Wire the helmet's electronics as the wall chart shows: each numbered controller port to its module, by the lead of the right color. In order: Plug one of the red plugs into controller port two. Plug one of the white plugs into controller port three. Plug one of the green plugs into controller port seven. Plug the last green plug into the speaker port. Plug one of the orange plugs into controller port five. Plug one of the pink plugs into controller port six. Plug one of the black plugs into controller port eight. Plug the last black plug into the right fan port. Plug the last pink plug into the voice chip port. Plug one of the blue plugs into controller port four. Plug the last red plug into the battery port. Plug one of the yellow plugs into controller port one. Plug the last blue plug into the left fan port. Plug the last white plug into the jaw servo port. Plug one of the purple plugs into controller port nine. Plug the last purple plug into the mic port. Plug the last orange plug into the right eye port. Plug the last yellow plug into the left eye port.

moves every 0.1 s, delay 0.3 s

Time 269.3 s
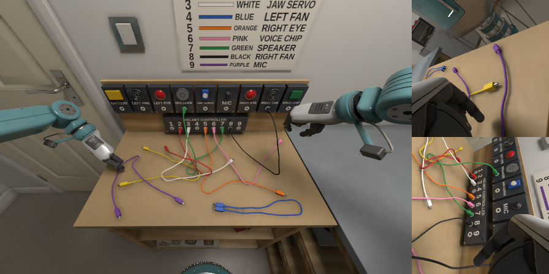C546 R568570326524591535417501556011t515528624i515565626m506544575e632526251 L416611323510599514417500556030t515484624i515421625m506456574e381536270 E500546

hold
hold
hold
L500499500
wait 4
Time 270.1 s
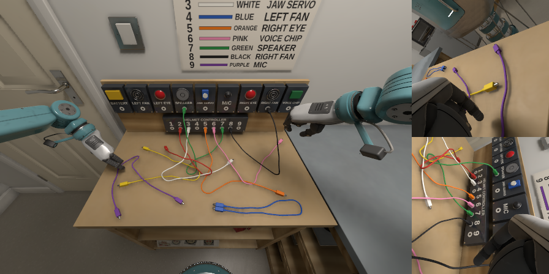C546 R568570326524591535417501556011t515528624i515565626m506544575e632526251 L416611323510599514417500556032t515486624i515421625m506456574e381536270 E500546

L500498500
L500495500
L500489500
L500483500
L500479500
L500477500e498488497
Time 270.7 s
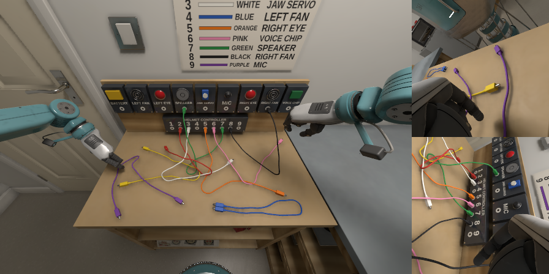C546 R568570326524591535417501556011t515528624i515565626m506544575e632526251 L416609323509599514417500556032t515486624i515421625m506456574e380535270 E500546

L500478500
L500479500
L500483500
L500489500
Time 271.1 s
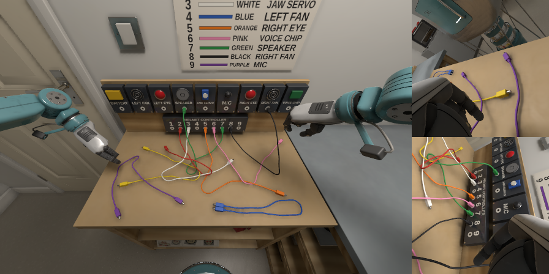C546 R568570326524591535417501556011t515528624i515565626m506544575e632526251 L416599323509599514417500556032t515486624i515421625m506456574e379531268 E500546

L500494500
hold
hold
hold
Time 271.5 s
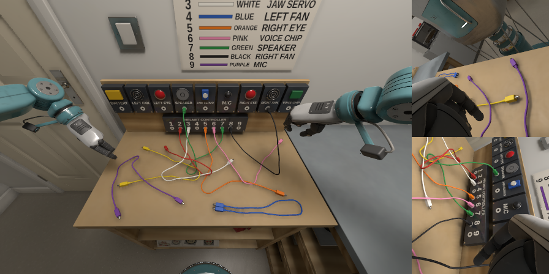C546 R568570326524591535417500556011t515528624i515565626m506544575e632526251 L416594323509599514417500556032t515486624i515421625m506456574e379529267 E500546

R505500508501502500500 L503496500501494499500t500494500i500505500
R512501518502504499500 L507491500503487498500t500488500i500511500
R522501531503505498500 L512484499505477498500t500488500i500512500
R530504540503505497500 L516480499506469498500t500498500i500502500e482494467
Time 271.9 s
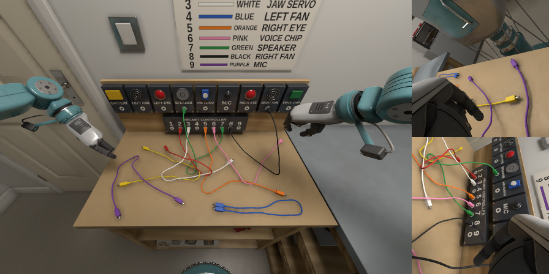C546 R569570327525590535418500557011t515528624i515565626m506544575e631526251 L416593323509598515415500553030t515485624i515422625m506456574e378529266 E500546

R529517542503505498500 L518477500507465498500t501490498i501510498m500500498e483494464
R524531539503504498500 L519476500508464499500t500498500i500503500m499500500e486497467
R516543531 L519477499508465499500t500498500e491499473
R508549523501501499500 L519478499507466500500t500496499i500504499m499500500e494497482
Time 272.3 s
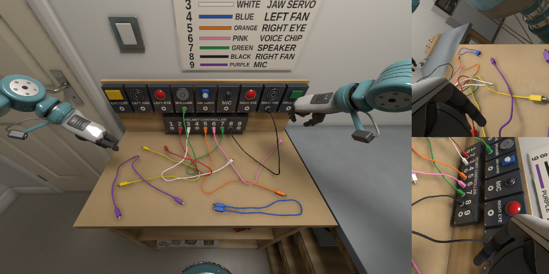C546 R579573343530588536423500563011t515528624i515565626m506544575e630527256 L422585324503597526401499514015t515474624i515432625m507456574e371527253 E500546

R504551518501501499500 L519479500506468501500t500501500i499500500m500500501e498492492
R502549516 L518480501506469501500t500497499i500504499m501500500
R501539512 L514483501506476501500t501490497i502510497m501500497
R501525507501500500500 L509489501504484501500t502483495i503517494
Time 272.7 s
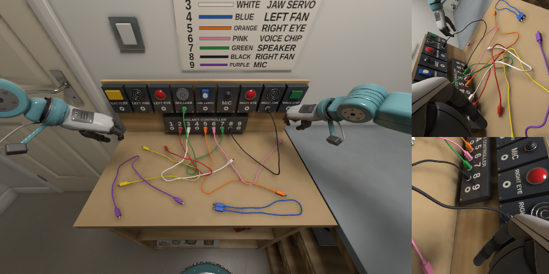C546 R584592354532587537424501565011t515528624i515565626m506544575e626532264 L429576324486593534406498465008t515470623i516437624m506457574e369525246 E500546

R500512503 L504494501502491500500t500505502i499495502m500500501
R499505501 Lt499510504
Lt499511503
hold
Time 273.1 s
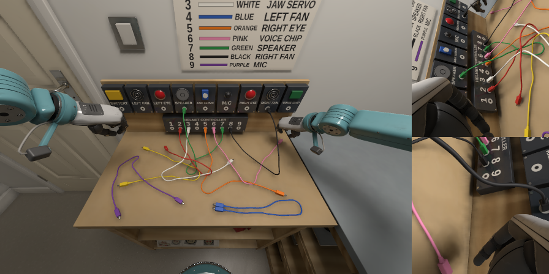C546 R585604358533587537425500566011t515528624i515565626m506544575e623536268 L433570325475591534419500442000t516461621i517446622m507457572e370522248 E500546

hold
Li500499500
R499503496500502500500
R495508488500505500500
R493513484501506499500
